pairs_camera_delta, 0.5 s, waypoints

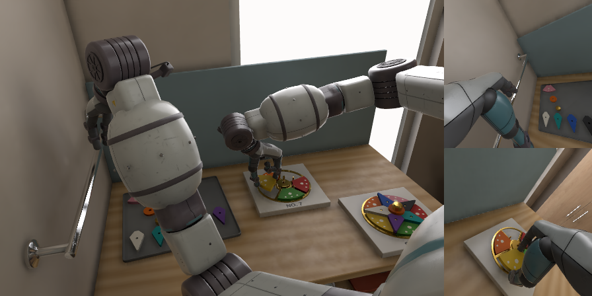R 150 102 1094, 7 86 50, 88 -29 37, 33, tips 21 21 153, 21 94 154, 9 54 81. L -235 3 743, 5 86 50, 74 30 -60, 119, tips 21 14 152, 30 -130 154, 6 -130 154. Base. Camera 723, -5 -86 -50

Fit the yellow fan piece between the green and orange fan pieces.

R: position x=+2 y=+30 z=+13 rotation rx=+0.0 ry=+0.0 rz=-0.1 grip=-16 thumb thumb_x=+0 thumb_y=+6 thumb_z=-1 index index_x=+0 index_y=-5 index_z=-1 middle middle_x=+0 middle_y=+0 middle_z=+1 | L: position x=+0 y=+0 z=+0 thumb thumb_x=+0 thumb_y=+0 thumb_z=+0 index index_x=+0 index_y=+0 index_z=+0 middle middle_x=+0 middle_y=+0 middle_z=+0 | base forward=+0 left=+0 turn_left=+0.0
